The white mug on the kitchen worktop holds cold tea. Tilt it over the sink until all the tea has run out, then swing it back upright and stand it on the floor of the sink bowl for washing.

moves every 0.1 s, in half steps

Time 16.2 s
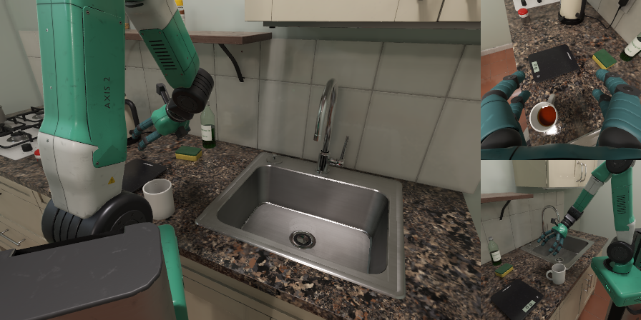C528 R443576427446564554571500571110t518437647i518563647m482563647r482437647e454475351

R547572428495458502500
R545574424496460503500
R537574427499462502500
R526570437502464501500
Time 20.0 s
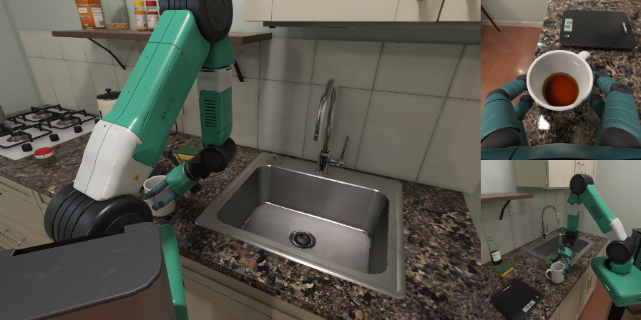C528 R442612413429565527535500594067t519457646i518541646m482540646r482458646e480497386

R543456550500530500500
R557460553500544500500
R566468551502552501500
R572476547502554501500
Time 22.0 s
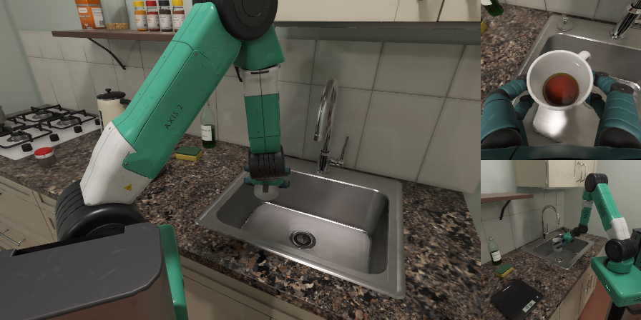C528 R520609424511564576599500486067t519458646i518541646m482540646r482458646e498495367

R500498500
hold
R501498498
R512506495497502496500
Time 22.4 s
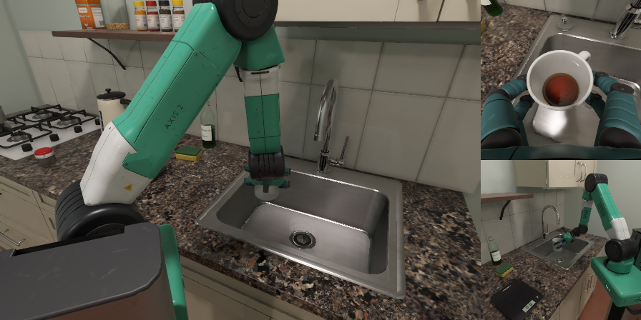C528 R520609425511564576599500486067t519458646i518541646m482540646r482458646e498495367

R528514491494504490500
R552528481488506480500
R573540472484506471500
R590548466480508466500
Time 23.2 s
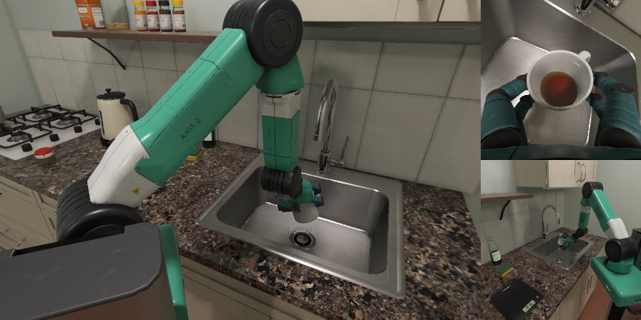C528 R549625415541570559591462482067t519457646i518541646m482540646r482458646e509507370

R589538472470506456500
R574528479467504456500
R561522486464502454500
R546512492463500456500
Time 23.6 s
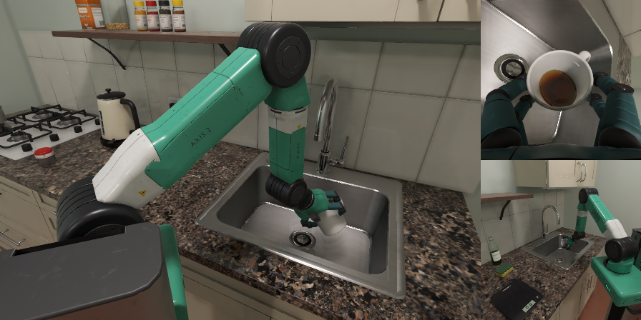C528 R564631410561566543576435491067t519457646i518541646m482540646r482458646e513515375

R534510496462500458500
R525504500460502457500
R519500504459502459500
R512496507457500458500
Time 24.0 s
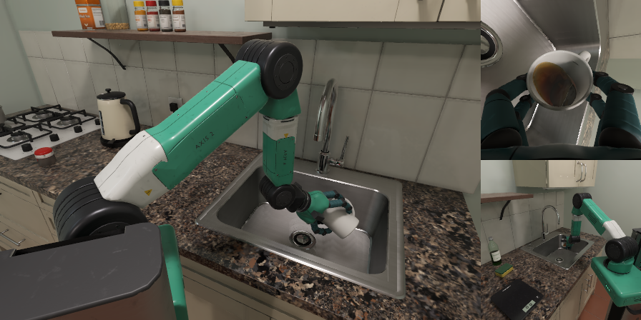C528 R571633409578556527556418510067t519457646i518541646m482540646r482458646e512523385

R508494507456500459500
R502494508455502461500
R500492509457504462500
R497492510456504464500
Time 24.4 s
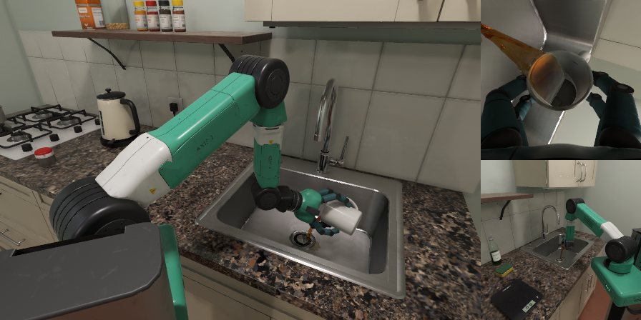C528 R572631409591540512534413535067t519457646i518541646m482540646r482458646e509531395

R496492511456504464500
R496492511459504468500
R495494509466504471500
R494494506473504478500
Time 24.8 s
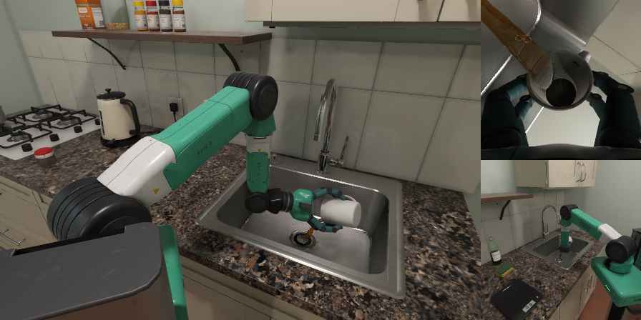C528 R572630411598522501517420557067t519457646i518541646m482540646r482458646e505541403

R495496504483504486500
R498496503491502492500
R500498500
hold
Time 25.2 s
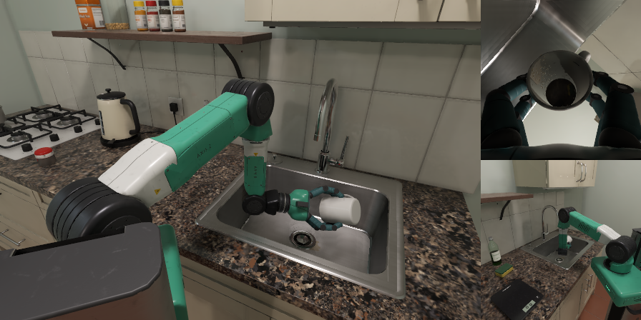C528 R572629411599515498513424564067t519457646i518541646m482540646r482458646e504544406

hold
hold
R502500501508502502500
R501502503519504506500
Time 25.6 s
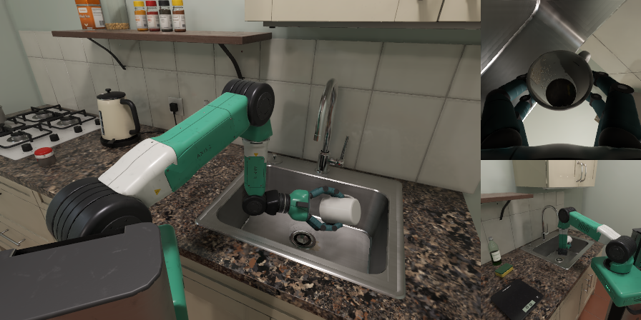C528 R572629411599516498513423563067t519457646i518541646m482540646r482458646e504544406

R504504505536506509500
R504506505549510514500
R506508506561512518500
R505508507565514518500
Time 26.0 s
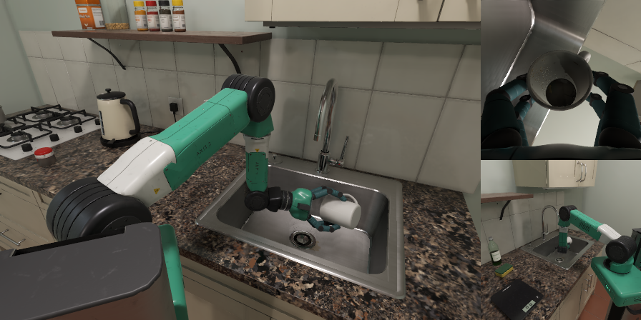C528 R572631412597525498524410537067t519457646i518541646m482540646r482458646e504541404

R506510510567516519500
R506508510567516519500
R506508510567516519500
R506508510567518519500
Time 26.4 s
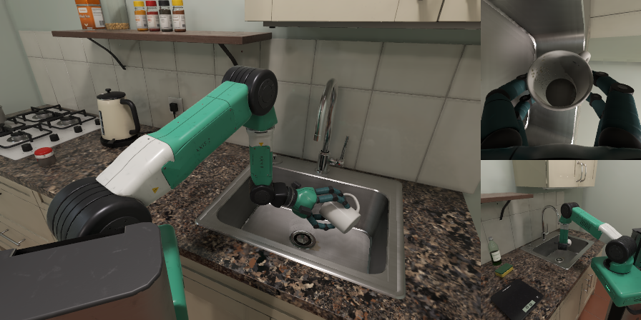C528 R573633414593537502537408492067t519457646i518541646m482540646r482458646e505536401

R505510512566520521500
R507508513565520523500
R507506513565520523500
R507506513564522525500
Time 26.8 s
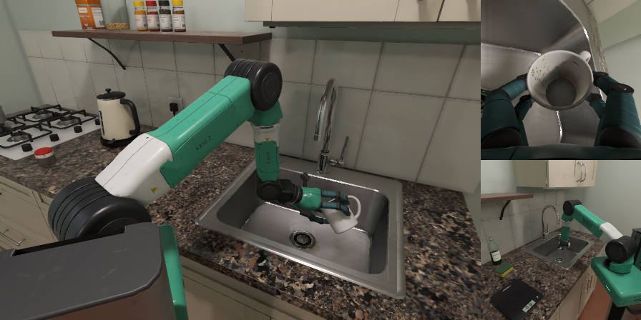C528 R574635417587548509545427449067t519457646i518541646m482540646r482458646e507532398

R506508515561524525500
R505506516561524525500
R506508515560524527500
R506508515561526530500
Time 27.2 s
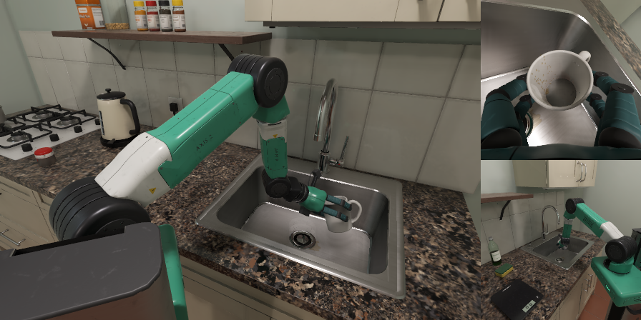C528 R575637420580557517544462419067t519457646i518541646m482540646r482458646e509529394

R507508516559526533500
R508514514553526532500
R513540505534518521500
R516570495
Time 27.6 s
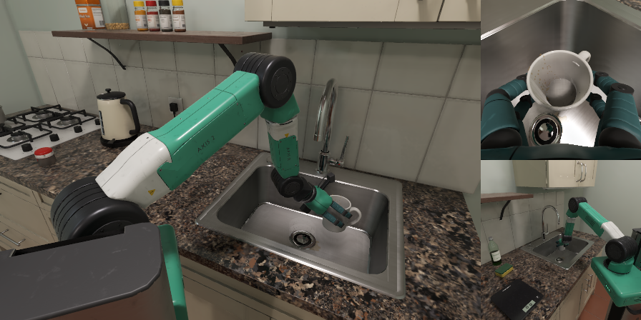C528 R577641423572565526534500406067t519457646i518541646m482540646r482458646e512529390

R516578493502502501500
R510566494
R505546496
R501534498
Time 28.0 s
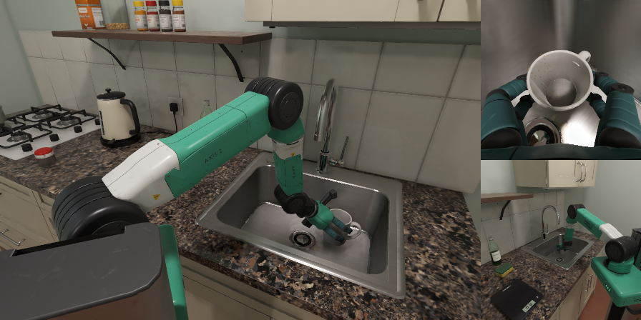C528 R579655422571565526533501406067t519458646i518541646m482540646r482458646e517541391

R501524498
R500516500500502500500
hold
hold
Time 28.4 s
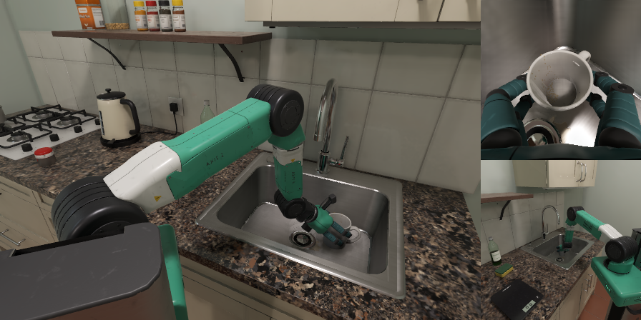C528 R580658422572565525532501405067t519457646i518541646m482540646r482458646e518545392

hold
hold
hold
hold
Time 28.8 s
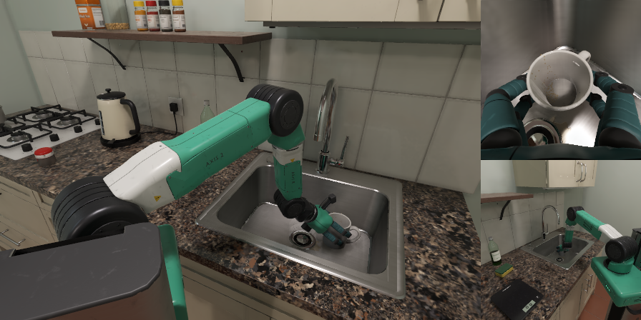C528 R579658422572565525532501405067t519457646i518541646m482540646r482458646e518545392

hold
hold
R499502497500500500500
hold
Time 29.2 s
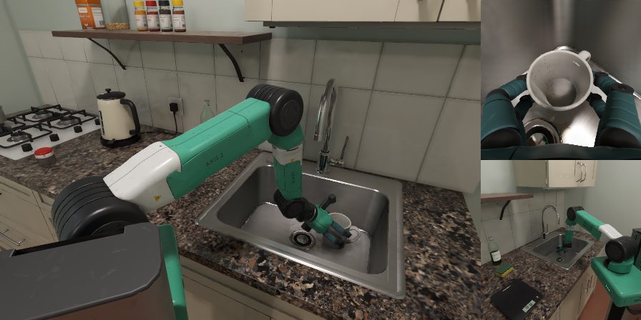C528 R579658422572565525532501405067t519457646i518541646m482540646r482458646e518545392

hold
hold
hold
R500504500t500518498i501469493m501469493r501532493
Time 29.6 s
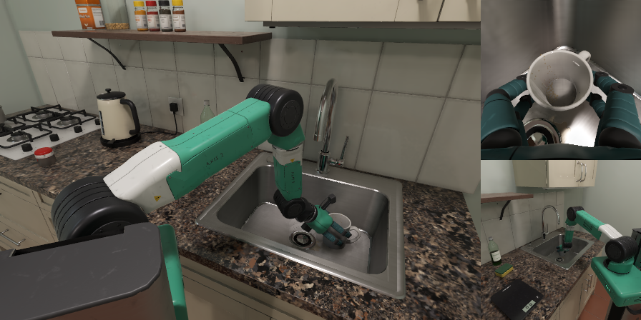C528 R579658422572565525532500405067t519457646i518541646m482540646r482458646e518545392

R500506500t500505500i500491499m500491499r500510499
Rt500499500i500501500m500501500r500499500
Rt500497500i500503500m500503500r500497500
Rt500496500i500506500m500506500r500495500
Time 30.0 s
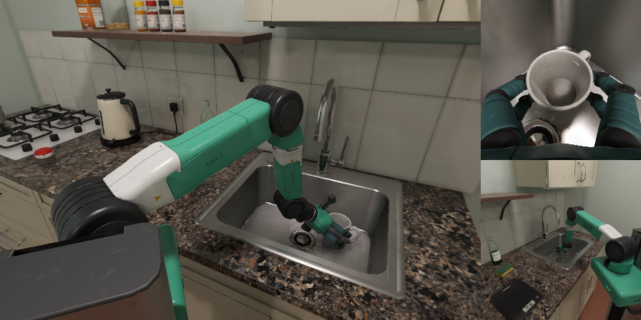C528 R579658422572565525532500405073t519455646i518543646m482543646r482455646e518545392

R500502500t500484500i500519500m500519500r500482500
R495490497t500473499i500528500m500528500r500473500
R487480495t500479501i500524500m500525500r500476500
R474460490t500490500
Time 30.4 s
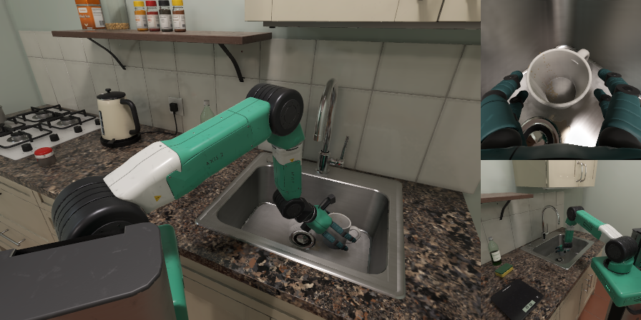C528 R578657421572565525532500405124t519430646i518570647m482570647r482430647e517544392

R464440487t500497501r500496500
R458414481t500498500
R457398478
R459384475
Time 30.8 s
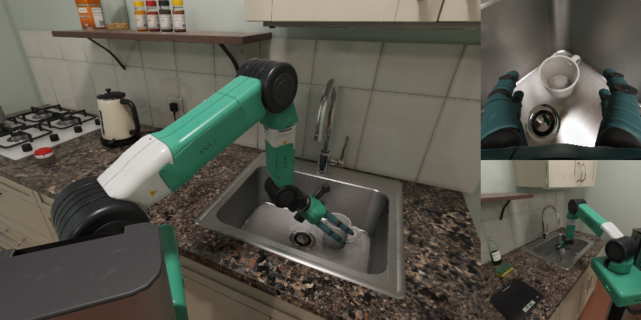C528 R571642418572565525532501405126t519426647i518574647m482575647r482425647e512528390

R463380472
R466384471
R470394472
R476420477
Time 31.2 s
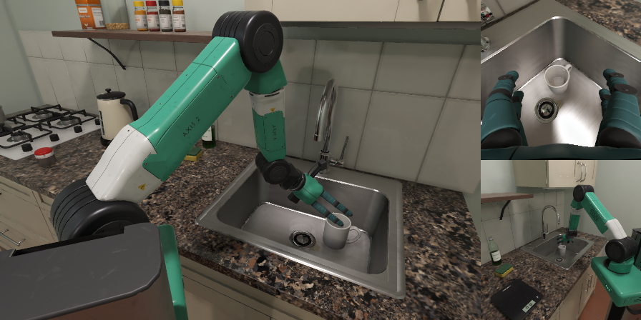C528 R564621412572565525532501405126t519426647i518574647m482574647r482425647e502508382

R485446487500500500500
R492474493
hold
hold
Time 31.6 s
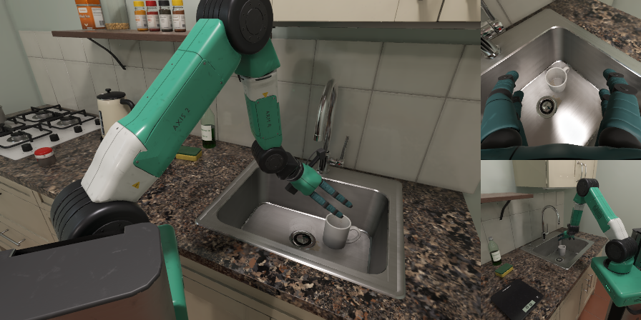C528 R562613410572565525532501405126t519426647i518574647m482574647r482425647e497502378

hold
hold
hold
hold
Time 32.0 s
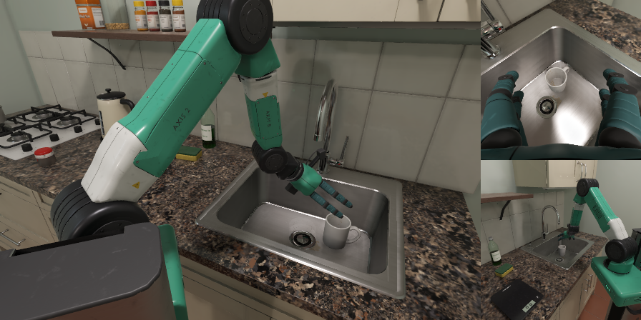C528 R562613410572565525532501405126t519426647i518574647m482574647r482425647e497502378

hold
hold
hold
hold
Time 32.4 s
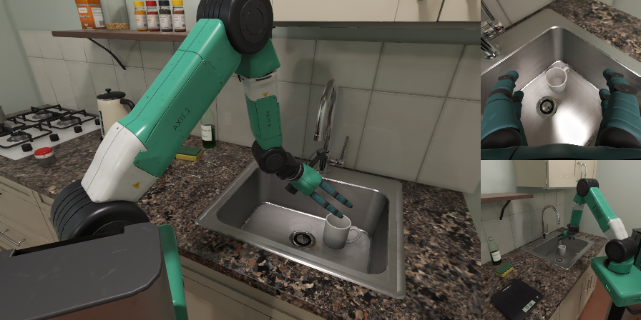C528 R562613410572565525532501405126t519426647i518574647m482574647r482425647e497502378

hold
hold
hold
hold
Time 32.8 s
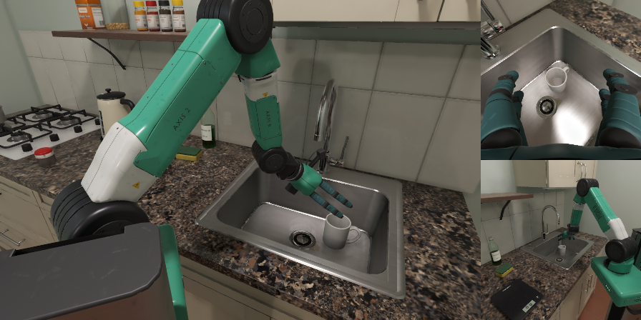C528 R562613410572565525532501405126t519426647i518574647m482574647r482425647e497502378

done
